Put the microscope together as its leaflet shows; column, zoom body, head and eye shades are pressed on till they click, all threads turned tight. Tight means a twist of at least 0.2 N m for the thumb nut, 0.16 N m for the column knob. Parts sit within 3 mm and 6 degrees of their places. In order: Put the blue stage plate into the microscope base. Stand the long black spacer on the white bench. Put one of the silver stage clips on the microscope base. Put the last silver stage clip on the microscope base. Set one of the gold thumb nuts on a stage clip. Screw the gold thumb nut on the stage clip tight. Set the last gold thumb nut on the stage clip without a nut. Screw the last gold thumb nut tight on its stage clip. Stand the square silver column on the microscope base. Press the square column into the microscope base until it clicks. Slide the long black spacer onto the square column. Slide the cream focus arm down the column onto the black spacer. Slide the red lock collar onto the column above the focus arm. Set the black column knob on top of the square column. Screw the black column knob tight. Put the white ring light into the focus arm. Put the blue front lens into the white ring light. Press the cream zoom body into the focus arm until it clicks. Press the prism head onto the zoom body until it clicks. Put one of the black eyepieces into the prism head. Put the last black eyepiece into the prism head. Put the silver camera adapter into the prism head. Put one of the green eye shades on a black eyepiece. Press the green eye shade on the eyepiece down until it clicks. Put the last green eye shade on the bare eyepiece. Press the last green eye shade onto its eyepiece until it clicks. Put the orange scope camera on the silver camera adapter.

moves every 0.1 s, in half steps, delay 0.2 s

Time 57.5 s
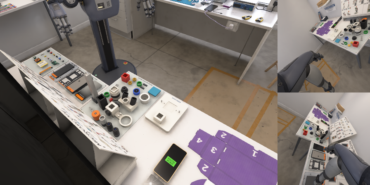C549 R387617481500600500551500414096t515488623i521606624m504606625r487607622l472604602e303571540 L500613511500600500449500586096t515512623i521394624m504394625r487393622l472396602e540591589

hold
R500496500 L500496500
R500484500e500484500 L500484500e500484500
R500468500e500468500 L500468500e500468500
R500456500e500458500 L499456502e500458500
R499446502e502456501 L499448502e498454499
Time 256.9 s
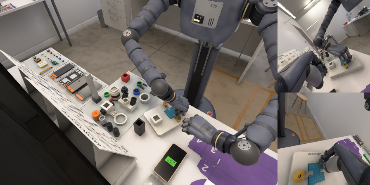C549 R539680370500600500599500485000t515543623i524549625m506549625r490540564l479540557e482613439 L539653333467586538557550435000t521456580i518453624m506456574r490460566l478461560e625612348

Rt500503499l500500498
Ri499498499r500501499l500501499
hold
R503488502502504501500t500499500i500503500m500503500r500501501l500500501
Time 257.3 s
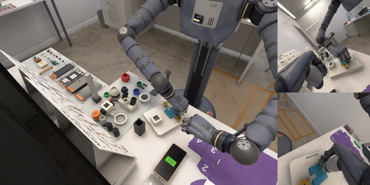C549 R539679370500600500594500465000t515541624i524550626m506550625r490540560l479540555e478612444 L539653333468587538557550435000t521456580i518453624m506456574r490460566l478461560e625612348

R507474500504510505500t500488501i502514502m501514501r500500502
R511474493507518508500t500480501i502521501m500519500r500498504l500500503
R516486488509526512500t500481500i500520500m500520500e512470468
R519496488511532513500r500499503l500500502e519474463
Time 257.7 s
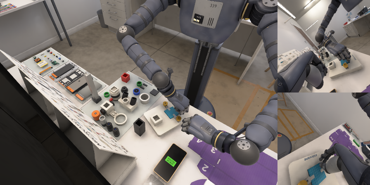C549 R540676370498600502592502460008t515535625i525558626m506558626r490541562l478540556e477610443 L539653333468587538557550435000t521456580i518453624m506456574r490460566l478461560e625612348

R520500486513532514500e525476461
R517502487513532514500t500498500r500501502l501499502
R517500487511532513500
R519500488511532513500
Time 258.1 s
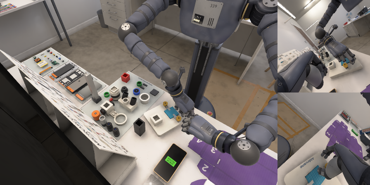C549 R543675367490599512580515442039t515520624i524574626m506574625r490539565l478540558e480603436 L539653333468587538557550435000t521456580i518453624m506456574r490460566l478461560e625612348

R519502488511532513500
R517502487511532513500
R517504487511530513500
R515516490510526511500
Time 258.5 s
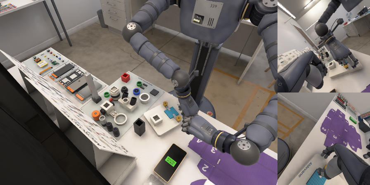C549 R546675364484596523562528427040t515519624i524574626m506574625r491540566l479539559e486600429 L539653333468587538557550435000t521456580i518453624m506456574r490460566l478461560e625612348

R513526494508520510500
R507534500506512506500e529538494
R501536503e517550507
R496528514500498500500e502546517
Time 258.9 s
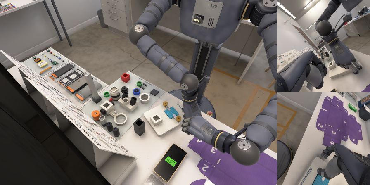C549 R549679362481593532546537420040t515519624i524574626m506574625r491540566l479539560e494600424 L539653333468587538557550435000t521456580i518453624m506456574r490460566l478461560e625612348

R492512525498494499500e486526520
R495502532498488499500e481512517
R497500533500482500500
R498502538502480501500i499496499
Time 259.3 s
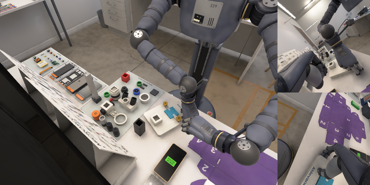C549 R548683365481593532548537420041t515519624i524576626m506576626r491540566l479539560e494608427 L539653333467587538557550435000t521456580i518453624m506456574r490460566l478461560e625612348

R497504545502478501500i499492499m501494499
R492506549502478501500i499488499m501490499
R488508553503478502500i499484499m501485498
R486508556506476501500i500481498m502481497
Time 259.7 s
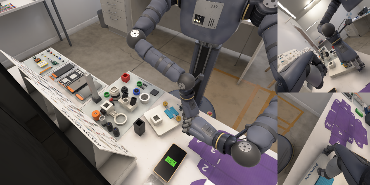C549 R547682369477594527559535427052t515519624i524586626m505586627r491540566l479539560e490608429 L540653332467586538557550435000t521456580i518453624m506456574r490460566l478461560e626613348

R485508558508476502500i499478498m502478496
R487508546505484503500i499476497m502477495
Ri498477497m501477495
Ri498478496m500479495
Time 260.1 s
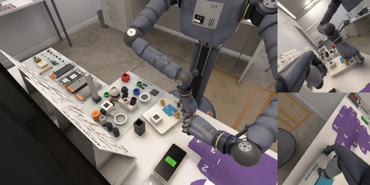C549 R546682376473593523569536437048t515519624i525582626m506583626r491540566l479539560e486607433 L540653332467586538557550435000t521456580i518453624m506456574r490460566l478461560e626613348

Ri497479496m500479494
Ri497480496m500480494
R488500512503500502500i497482496
R487500511m499482494
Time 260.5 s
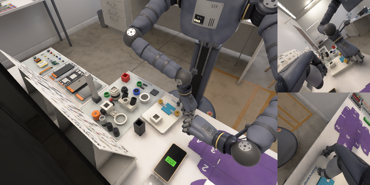C549 R546683377473593523570536439041t515519624i525574625m507576626r491540566l479539560e486608433 L540653332467586538557550435000t521456580i518453624m506456574r490460566l478461560e626613348

Ri497485496
hold
Ri497488497m499486495
Ri498490497m499488495
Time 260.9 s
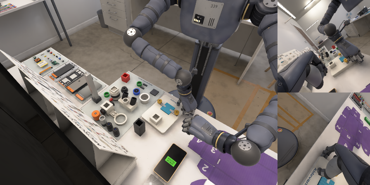C549 R547683378473593524570537439036t515519624i524569625m507571625r491540566l479539560e486608433 L540653333467586538557550435000t521456580i518453624m506456574r490460566l478461560e626613348

Ri498492498m499490496
Ri499493498m498491496
Ri499495499m498492497
Ri500496499m499494498
Ri500497500m500495499
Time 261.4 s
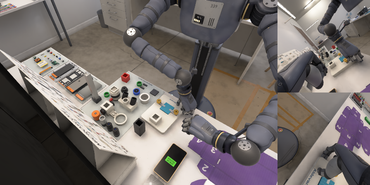C549 R546683378473593525570537439034t515519624i522568624m507569624r491540566l479539560e486608433 L539653333467586538557550435000t521456580i518453624m506456574r490460566l478461560e625613348

Ri500499500m500496499
R493502500m500497500
R501502491i499500500m500498500
R510498483i500501500m500499500
R513476486i500503500m500502501
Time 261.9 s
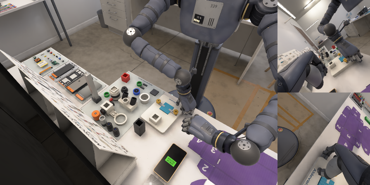C549 R546683378472593525570537439034t515519624i523569625m506569624r491540566l479539560e486608433 L539653333467587538557550435000t521456580i518453624m506456574r490460566l478461560e625613348

R507454495498496499500t500502500i501503501m500504502
R498450499496480495500m500504502e486470501
R492460502493464492500e485482505
R487472499493452489500e484492512
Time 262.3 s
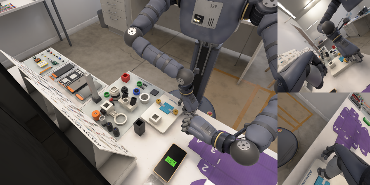C549 R547678375472593524571537440036t515520624i523571625m506569625r491540566l479539560e487606431 L539653333468587538557550435000t521456580i518453624m506456574r490460566l478461560e625613348

R484484500492446486500m500501500
R483488497493446484500
R485492498496446484500
R486492496497444485500
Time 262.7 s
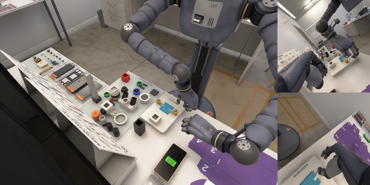C549 R544671374474596510589528464036t515521624i524572626m506572626r491540566l479539560e483603433 L539653333468587538557550435000t521456580i518453624m506456574r490460566l478461560e625612348

R483492497499444486500
R483494497500444484500
R482496494500446484500
R481496493502446485500
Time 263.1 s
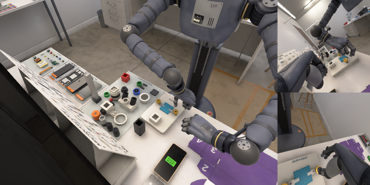C549 R541669372483599500599517502036t515521624i524572626m506572626r491540566l479539560e483605434 L539653333468587538557550435000t521456580i518453624m506456574r490460566l478461560e625612348

R479498492504446486500
R482512494504454489500
R489524496505466491500
R496520500504482498500
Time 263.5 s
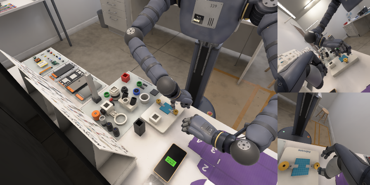C549 R537669370496600498591505540036t515521624i524572626m506572626r491540566l479539560e489607430 L539653333468587538557550435000t521456580i518453624m506456574r490460566l478461560e625612348

hold
hold
hold
hold
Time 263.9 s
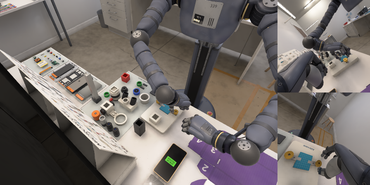C549 R536672369500600500584500554036t515521624i524572626m506572626r491540566l479539560e495608427 L539653333468587538557550435000t521456580i518453624m506456574r490460566l478461560e625612348

R501502503500500500500
hold
hold
R500512504
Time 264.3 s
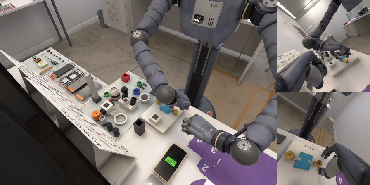C549 R536672369500600500584500554036t515521624i524572626m506572626r491540566l479539560e495608427 L539653333467587538557550435000t521456580i518453624m506456574r490460566l478461560e625612348

R500524504t500504500i500495500m500495500e517504491
R500530504t500505500i500494500m500494500
R498528503t500505500i500494500m500494500
R501518503t500505500i500494500m500494500
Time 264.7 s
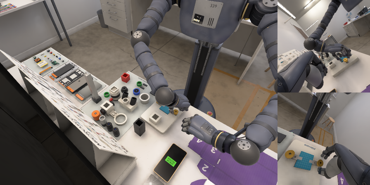C549 R535675370500600500584500554031t515523624i524569626m506570626r491540566l479539560e495609427 L539653333467587538557550435000t521456580i518453624m506456574r490460566l478461560e625612348

Rt500504500i500494500m500494500
R502500504t500504500i500494500m500494500
Rt500503499i500497499m500498499
Rt501511497i499494498m500495497r500500498l500500498
